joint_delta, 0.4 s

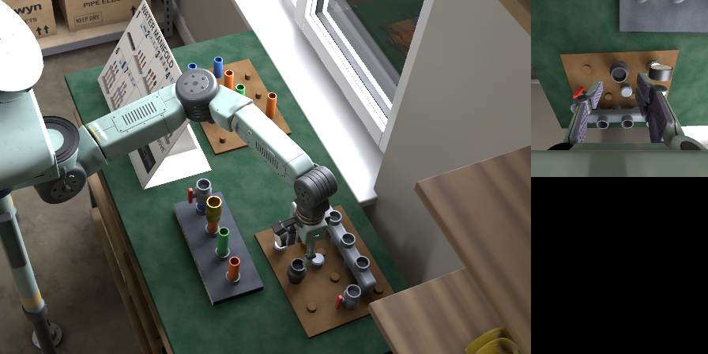R joints -12 103 89 86 78 92 107, 708 -299 882, 0 0 -100, 2 100 0, 55. Torso joints 611. Base. Camera 121 -1113 2431, 30 53 -79, 91 -40 8

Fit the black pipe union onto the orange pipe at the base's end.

R498478519511520478495500 B500500500
